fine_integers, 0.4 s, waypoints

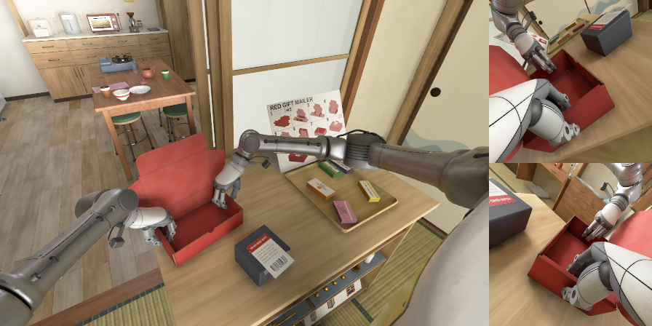R 646 -35 50, 0 2 -100, -13 99 2, 13, tips 17 41 133, 25 70 135, 7 70 134, -11 45 61. L 623 210 39, 0 0 -100, -8 100 0, 4, tips 17 -40 134, 25 -61 135, 6 -60 134, -11 -47 60. Base. Camera 130 242 667, 66 -44 -60, -55 -84 1
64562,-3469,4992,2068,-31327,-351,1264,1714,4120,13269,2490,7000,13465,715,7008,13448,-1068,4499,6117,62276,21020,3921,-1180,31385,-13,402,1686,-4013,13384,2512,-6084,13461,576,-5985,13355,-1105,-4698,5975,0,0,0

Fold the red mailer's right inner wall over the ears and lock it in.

64606,-3628,5007,2039,-30823,-4432,22,1730,6450,12234,2330,5684,13038,618,5862,12933,-1066,4602,6066,62278,20995,3877,-1193,31395,-25,54,1392,-6247,12477,2334,-5082,13065,542,-4975,12819,-1104,-4681,6006,10,-32,1
